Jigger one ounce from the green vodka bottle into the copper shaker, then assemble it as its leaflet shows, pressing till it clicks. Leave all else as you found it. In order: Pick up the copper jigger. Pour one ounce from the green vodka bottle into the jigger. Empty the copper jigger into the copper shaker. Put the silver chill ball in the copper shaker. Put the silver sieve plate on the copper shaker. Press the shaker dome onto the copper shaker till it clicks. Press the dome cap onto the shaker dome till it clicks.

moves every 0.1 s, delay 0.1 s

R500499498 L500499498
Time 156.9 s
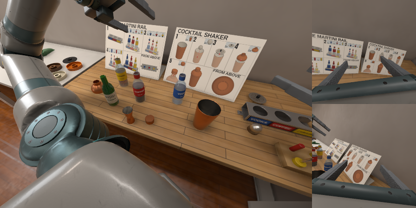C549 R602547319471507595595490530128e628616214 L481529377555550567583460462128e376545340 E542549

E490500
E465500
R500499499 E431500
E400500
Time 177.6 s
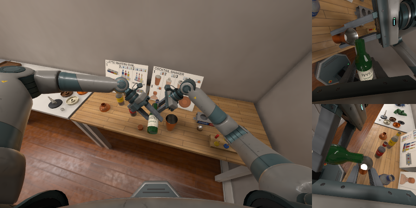C549 R493641352435576500500500600032e595624300 L501629325568565465563424483053e380559319 E500549

L500497499498500500500
L500497498498500501500
L500497498497500501500
hold
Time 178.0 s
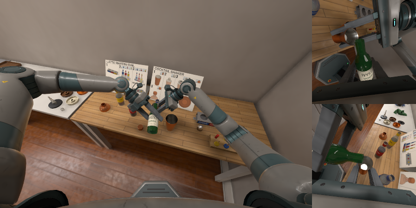C549 R493641352435576500500500600032e595624300 L501629325568564464564424485053e380559319 E500549

L501497499498500500500
L501497498498500500500
L500496498498500500500
L500496498497500500500e501507500
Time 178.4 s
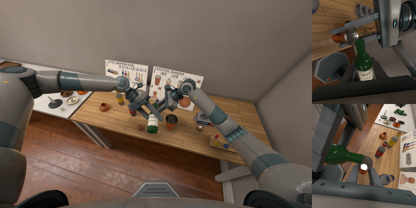C549 R493641352435576500500500600032e595624300 L501628325568563462564424487053e380559319 E500549

Le501513499
L500497498498500500500
hold
L500498499499500500500
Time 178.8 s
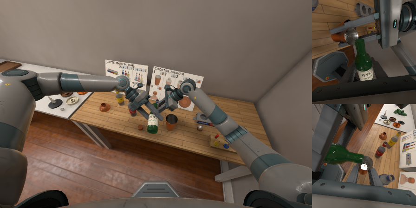C549 R493641352435576500500500600032e595624300 L501628325568562460564424489053e380562319 E500549

hold
hold
L500499499
hold
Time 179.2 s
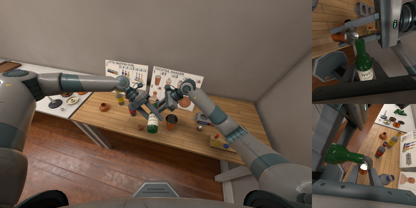C549 R493641352435576500500500600032e595624300 L501627325568562460564424489053e380563319 E500549

hold
hold
hold
hold
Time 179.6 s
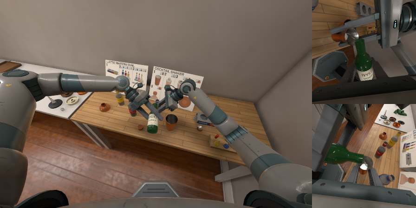C549 R493641352435576500500500600032e595624300 L501628325568562460564424489053e380563319 E500549

hold
hold
hold
hold
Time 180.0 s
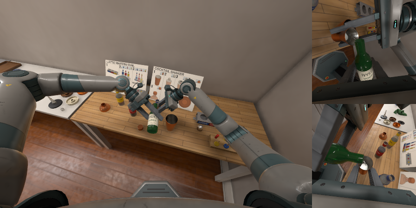C549 R493641352435576500500500600032e595624300 L501628325568562460564424489053e380563319 E500549

hold
hold
hold
hold
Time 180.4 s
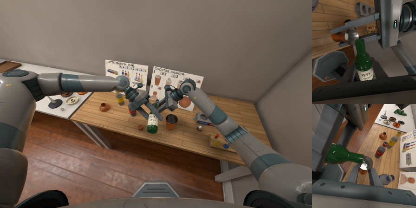C549 R493641352435576500500500600032e595624300 L501628325568562460564424489053e380563319 E500549

hold
hold
hold
hold
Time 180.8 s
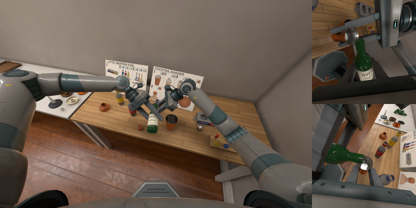C549 R493641352435576500500500600032e595624300 L501628325568562460564424489053e380563319 E500549

hold
L500499498
hold
hold
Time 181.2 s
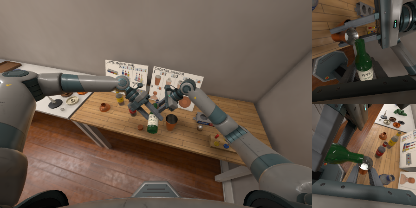C549 R493641352435576500500500600032e595624300 L501628325568562460564424489053e380563319 E500549

hold
hold
hold
hold
